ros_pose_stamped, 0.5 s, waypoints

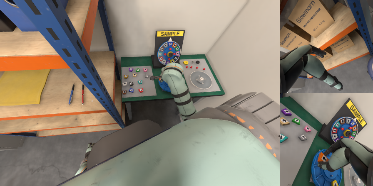R 360 -318 392, 0 0 -100, 82 -57 0, 10, tips 13 23 104, 13 55 105, 5 37 55. L 177 244 81, 0 0 -100, -100 0 0, 81, tips 13 10 103, 18 -89 104, 3 -90 105. Base. Camera 100 -28 903, 39 -22 -89, -42 -91 4
right_pose: {position: {x: 0.3604, y: -0.3178, z: 0.3917}, orientation: {x: -0.886, y: -0.464, z: 0.000, w: 0.001}}
right_gripper: {position: 0.0099}
right_thumb: {thumb_x: 0.0129, thumb_y: 0.0231, thumb_z: 0.1043}
right_index: {index_x: 0.0134, index_y: 0.0547, index_z: 0.1053}
right_middle: {middle_x: 0.0050, middle_y: 0.0366, middle_z: 0.0548}
left_pose: {position: {x: 0.1769, y: 0.2441, z: 0.0806}, orientation: {x: 0.707, y: -0.707, z: -0.001, w: 0.002}}
left_gripper: {position: 0.0806}
left_thumb: {thumb_x: 0.0127, thumb_y: 0.0104, thumb_z: 0.1033}
left_index: {index_x: 0.0178, index_y: -0.0890, index_z: 0.1043}
left_middle: {middle_x: 0.0034, middle_y: -0.0895, middle_z: 0.1052}
base: {forward: 0.0000, left: 0.0000, turn_left: 0.000}

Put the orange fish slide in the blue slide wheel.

right_pose: {position: {x: 0.3883, y: -0.4347, z: 0.3765}, orientation: {x: -0.929, y: -0.369, z: 0.000, w: -0.001}}
right_gripper: {position: 0.0000}
right_thumb: {thumb_x: 0.0138, thumb_y: 0.0343, thumb_z: 0.1015}
right_index: {index_x: 0.0147, index_y: 0.0437, index_z: 0.1022}
right_middle: {middle_x: 0.0050, middle_y: 0.0376, middle_z: 0.0531}
left_pose: {position: {x: 0.1771, y: 0.2435, z: 0.0808}, orientation: {x: 0.707, y: -0.707, z: -0.002, w: 0.002}}
left_thumb: {thumb_x: 0.0128, thumb_y: 0.0103, thumb_z: 0.1033}
left_middle: {middle_x: 0.0034, middle_y: -0.0895, middle_z: 0.1053}
